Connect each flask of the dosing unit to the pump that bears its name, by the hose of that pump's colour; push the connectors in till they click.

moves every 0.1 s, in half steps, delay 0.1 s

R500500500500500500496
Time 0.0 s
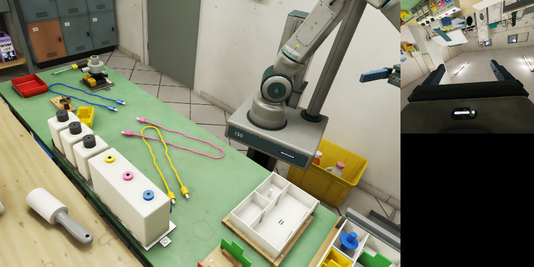C538 R605566383407507465534489407110e609525465

R485504492500500498500
R459510480501502494494
R433514470503504491500
R419518461502506490494
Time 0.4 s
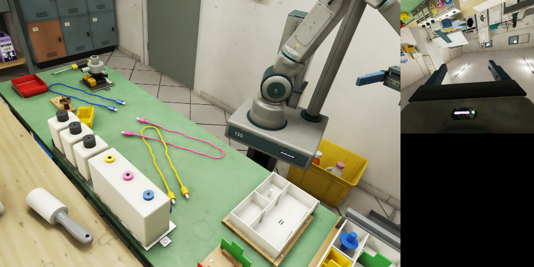C538 R597568379406511467532488406100e606525464

R411522457502506488500
R405524458502506486494
R401526462504506483500
R400528466504506483494
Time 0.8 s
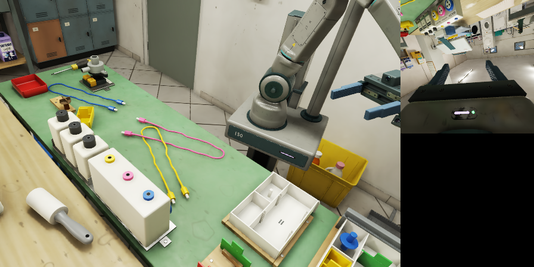C538 R577573370406521472526487404088e601524461

R401532472504504485500
R400536480502504486494
R400538491502506486500
R399540499504506485494
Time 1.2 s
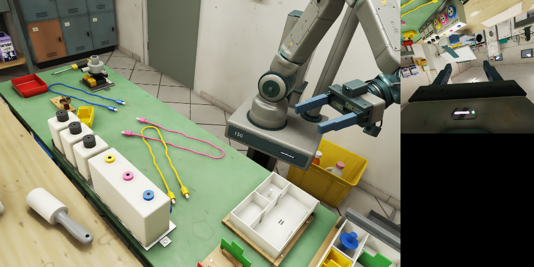C538 R555581366408532477520487403076e597524458

R402546510504506485500e483498496
R404550522504506485494e482498501
R412550533502506486500e475496506
R416552545502506484494e469492511
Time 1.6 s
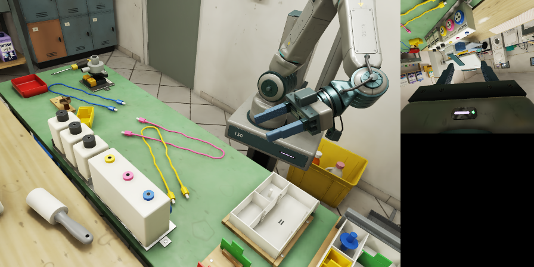C538 R534592370411542482514487402064e593523457

R424554558504506483500
R431554567504506485493
R438552572504506485500
R445552579502506486494
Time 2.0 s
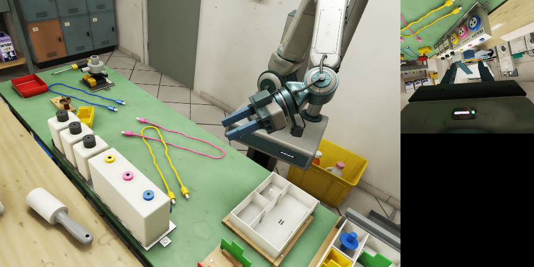C538 R519603384416553487508488401051e585522462

R448552583502506486500
R448552583504506485494
R445552581504508485500
R443552579504508485497
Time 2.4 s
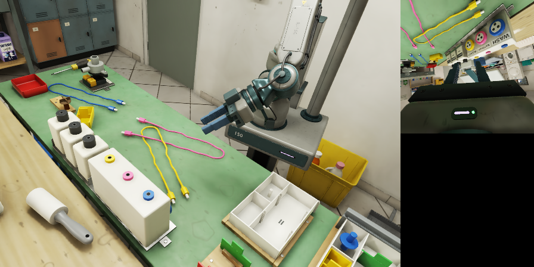C538 R508615402422562492502490401039e578521468

R441552578504506485500
R438552576504506483500
R434550573504506485500
R429550569504506485500e515512425
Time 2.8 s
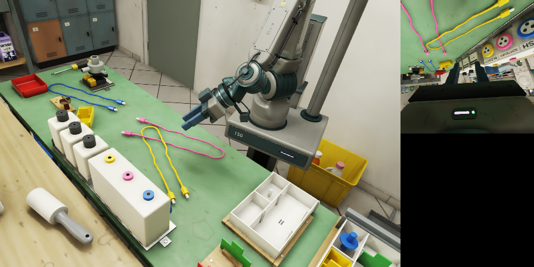C538 R494626418430571498496492400036e577521464

R429548565504506485500
R428546559504506485500
R429542553504506485500e450524433
R432536545502506488500
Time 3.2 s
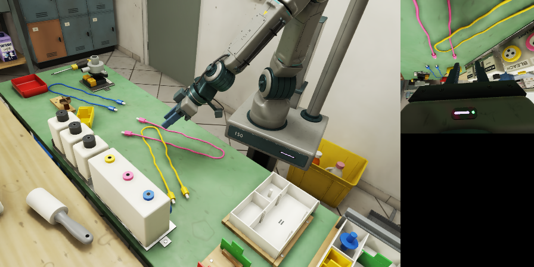C538 R479636431438578503490496401036e573526446

R437532540501504490500
R437530538502504490500e422514506
R434528534502506490500e421516510
R436528530502504490500e419518516
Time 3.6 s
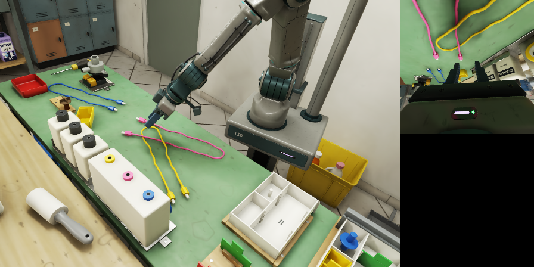C538 R465643439444583506486498401036e556529446

R440524529501504492500e426516521
R447522524501504494500e436516522
R460516516e456514515
R473510512e473510506
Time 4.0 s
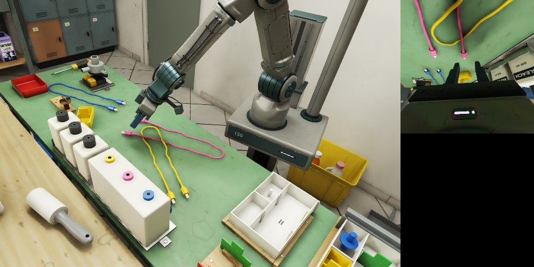C538 R454648443449586508484500401036e542533450

R489506506e488506500
R496504501500500500500e496504499
Re500502498
hold
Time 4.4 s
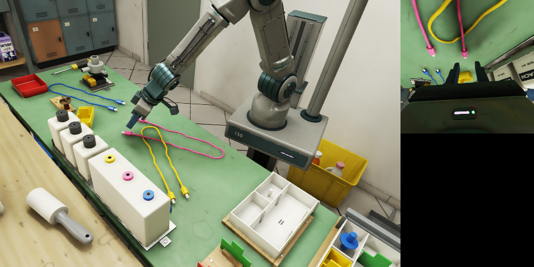C538 R452649444449586508484500401036e541534450

hold
R493518505500500500496
R485538510500502500492
R483546511500504500500
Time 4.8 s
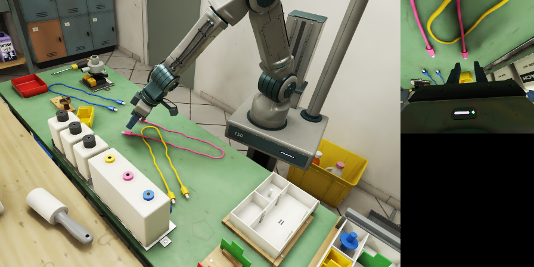C538 R450653445449586508483500401028e538536448

R489542506
R494536503
R496530503
R498522502
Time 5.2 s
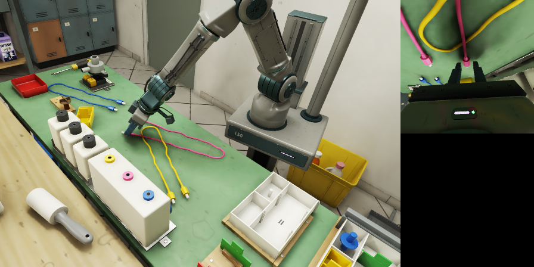C538 R449661446449585509482500402028e533541442

R500516500
hold
hold
hold
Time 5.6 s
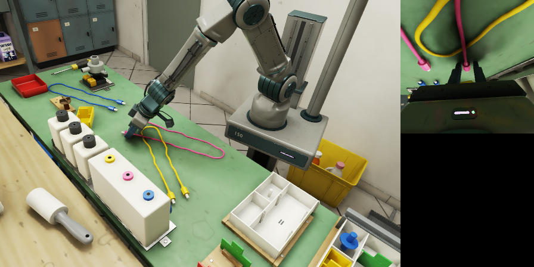C538 R449663446449585509482500402028e532543440

R500500502500502500472
hold
R500500500500500500500
hold
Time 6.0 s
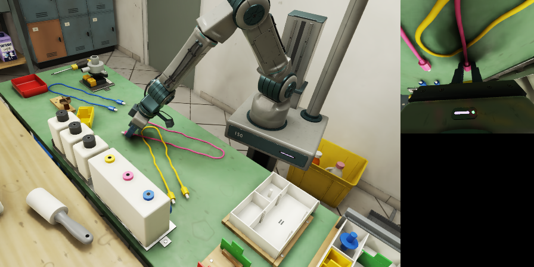C538 R449663446449585509482500402017e532543440

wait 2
R498472498
R496446499496504499500
R496440501487512496500
R494450501479520495500
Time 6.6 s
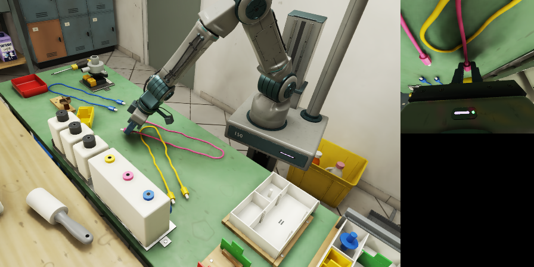C538 R448656446450586509479498402017e534537450

R494456499475524494500
R495458497473524492500
R496460499473524492500
R494460499473524492500
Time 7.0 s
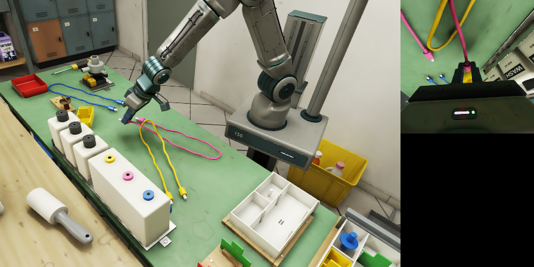C538 R447647446455589501462482409017e535533464

R493460497473524492500
R493462497474524492500
R491462497474526492500
R491462495473526492500
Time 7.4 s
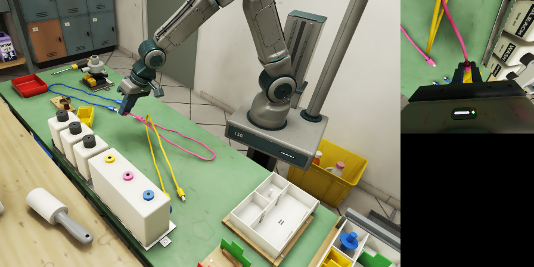C538 R446638445460591491445468423017e536531472

R489462496473524494500
R487462496473524494500
R487464494473524492500
R485464494473526492500
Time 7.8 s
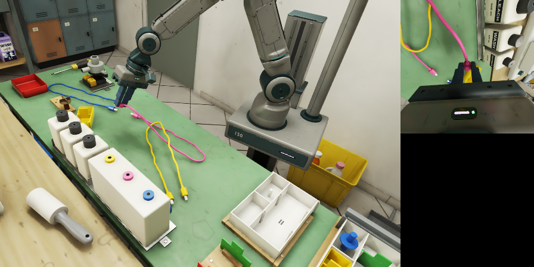C538 R443630444462590480430457443017e537530477

R483466494474526492500
R481466493474524492500
R479470493473524494500
R477470493473526494500
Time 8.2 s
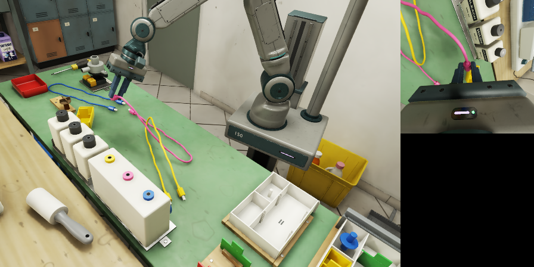C538 R439623442462588470418453467017e537531480

R476472489473524492500e492504503
R474474488473524492500
R470478488473524494500
R468480491473526492500
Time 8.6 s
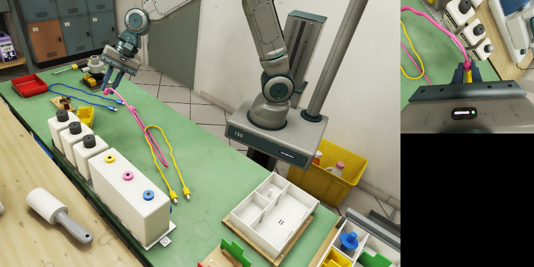C538 R433617440460583460412454492017e535532481

R468482487473526492500
R467484485473524494500
R468486487473524494500
R466484489473526492500
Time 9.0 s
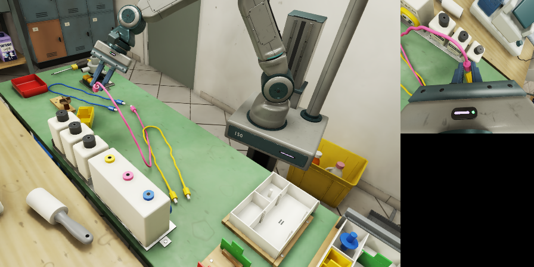C538 R426613437456576452410460518017e531534483

R466486487473526492500
R467486483473524494500
R467488483473524494500
R467490483473526492500
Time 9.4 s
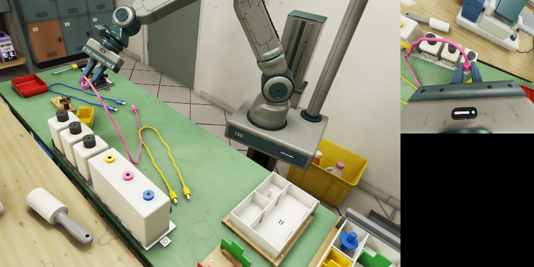C538 R419610434450568446414471542017e527537483

R467494483473526492500
R467496481475524494500
R469500480475524494500
R470502478473524494500
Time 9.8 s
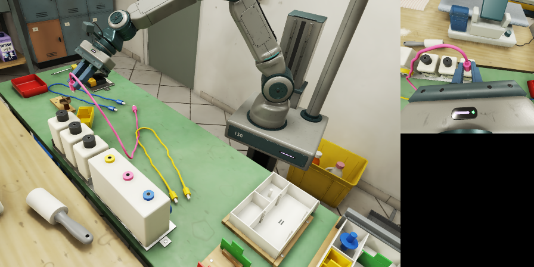C538 R412609430444561444423486562017e523540484

R470508478477522493500
R473512482481518495500
R482522485488510498500
R489528492
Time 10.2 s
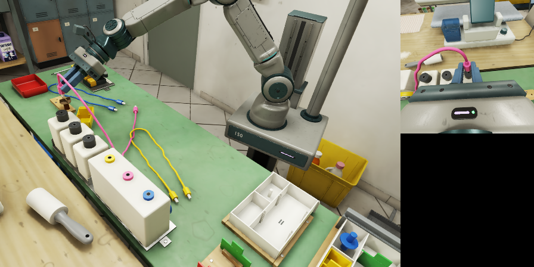C538 R406612425438554444433500574017e518544485

R494524499
R498516498
R502508500
hold
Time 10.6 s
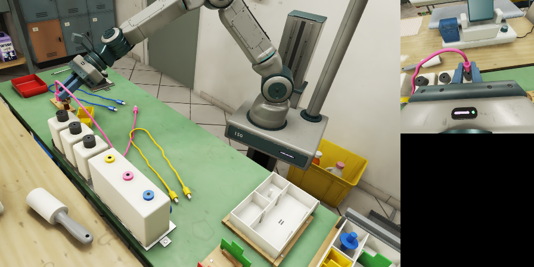C538 R405616425437554444433500574017e515546487

R500502500
hold
R500500500
hold
R500500500
R498508498
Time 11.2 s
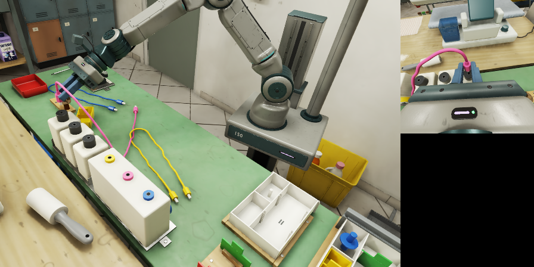C538 R405617425437554444433500574017e515546487

R496518499500500498500
R494522499
R496520499
R498518498
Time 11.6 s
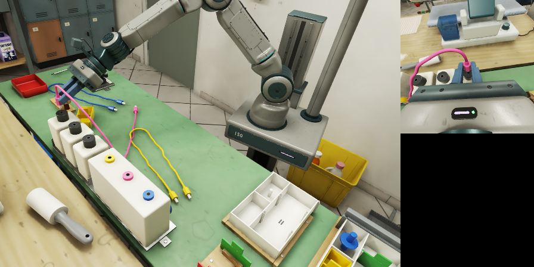C538 R404621424438554444433501574017e513549488

R500516500
R500516500
R500520500
R500526500
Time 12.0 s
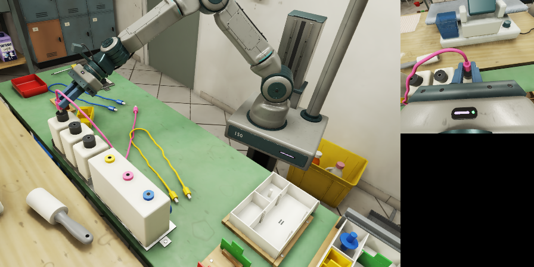C538 R404624424438554444433501574017e511551490

R498536500500502500500
R498544500
R498554502
R496558503
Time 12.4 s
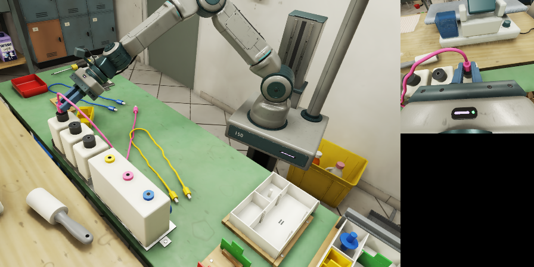C538 R404627424436552443434500575017e508557498

hold
R498532500
R498514500
R500500500
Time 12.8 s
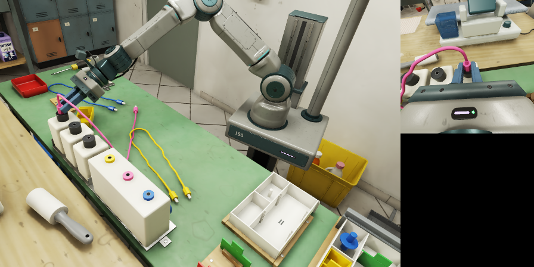C538 R404628424437551442433501574017e508556497

R500490500
R500486500
hold
hold
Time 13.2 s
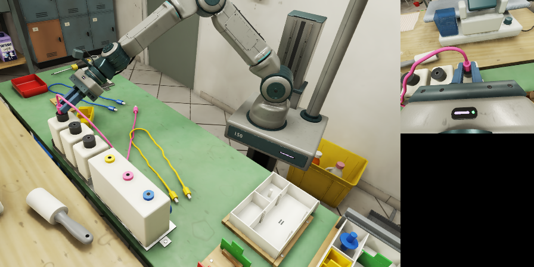C538 R404628424438555444434501575017e510552491

R500492500498500500515
R502492502
R516478514500500500500
R532472528499502496500
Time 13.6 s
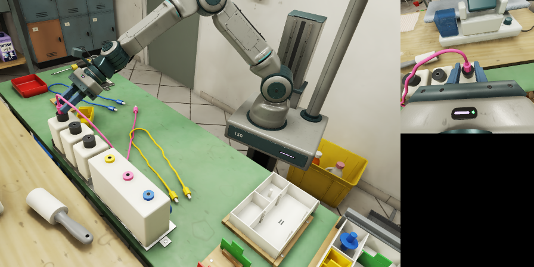C538 R404626424438555444434502575032e512551491

R543460532498508488500
R549462529497516480500
R555468516496522474500
R560480507496524470500
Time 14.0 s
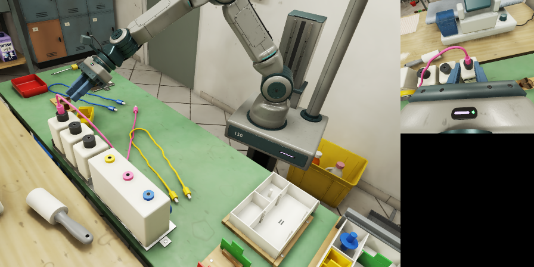C538 R413618431439560448441509580032e525538484

R562492495496524470500
R562502485496524470500
R559510477494526471500
R559516473494526471503
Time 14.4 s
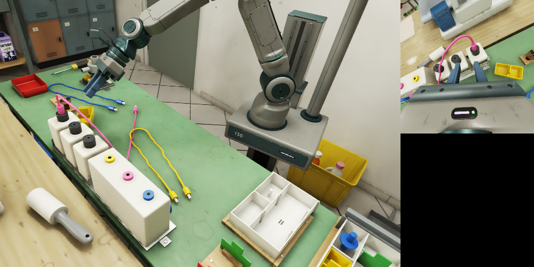C538 R427616430444571456460523589032e536532472

R556518471496524470500
R556518471496524470500
R556518469496524470500
R556518469494524471500
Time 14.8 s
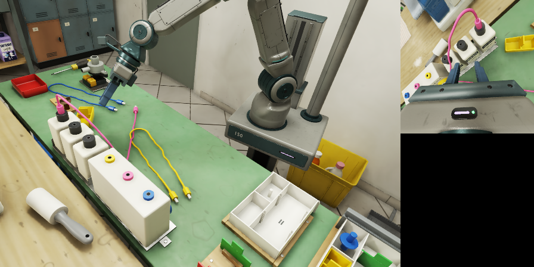C538 R439619424453580463483533593035e542529463

R556518471494526471500
R556518471496526470500
R558518469496524470500
R558518469494524471500
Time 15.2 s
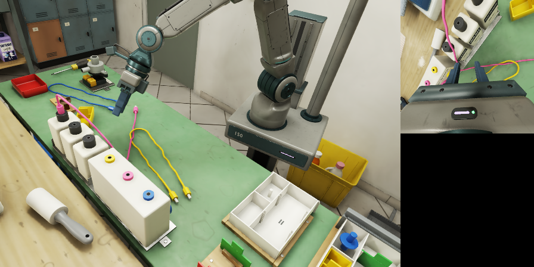C538 R451623417465588468509538592035e546529458

R556518471494524471500
R556518471494524471500
R556520471496524470500
R556520471496524470500
